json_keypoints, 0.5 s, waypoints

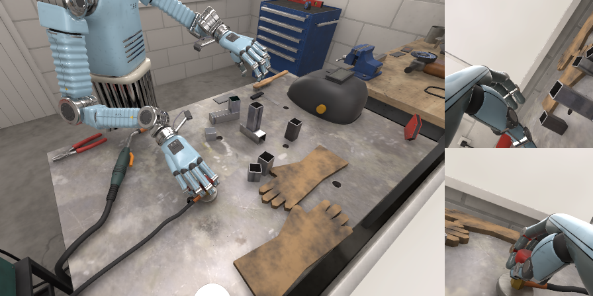R 480 -458 47, 44 -2 -90, 58 -76 30, 0, tips 16 82 123, 25 94 128, 7 104 129, -12 94 121, -28 96 106. L 555 -81 200, 43 6 -90, -65 71 -26, 75, tips 16 -43 128, 25 -135 128, 7 -135 128, -11 -135 122, -28 -138 106. Camera 569 -826 534, -10 72 -68, 99 16 2
{"right": {"points": [427.1, -455.5, 154.9, 474.3, -450.3, 44.2, 486.0, -465.8, 50.4], "thumb": [16.0, 82.4, 123.0], "index": [25.0, 94.2, 128.1], "middle": [6.7, 104.4, 129.4], "ring": [-11.9, 93.7, 121.0], "little": [-27.5, 95.6, 106.0]}, "left": {"points": [504.2, -88.5, 308.4, 524.6, -47.2, 187.9, 586.3, -114.6, 212.4], "thumb": [16.2, -43.5, 128.0], "index": [25.2, -134.6, 127.8], "middle": [6.6, -134.5, 127.8], "ring": [-11.3, -135.4, 122.1], "little": [-27.8, -137.6, 106.1]}}

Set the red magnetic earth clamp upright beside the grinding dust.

{"right": {"points": [427.1, -455.4, 151.6, 475.2, -449.2, 41.4, 486.7, -464.5, 47.4], "thumb": [14.8, 95.9, 115.7], "index": [24.3, 91.1, 126.5], "middle": [5.9, 92.0, 127.0], "ring": [-11.2, 91.3, 121.6], "little": [-27.4, 95.5, 106.0]}, "left": {"points": [504.1, -88.6, 308.5, 524.4, -47.3, 187.9, 586.3, -115.0, 212.5], "thumb": [16.1, -43.7, 128.0], "middle": [6.5, -134.7, 127.8], "ring": [-11.4, -135.6, 121.9], "little": [-27.8, -137.8, 106.1]}}
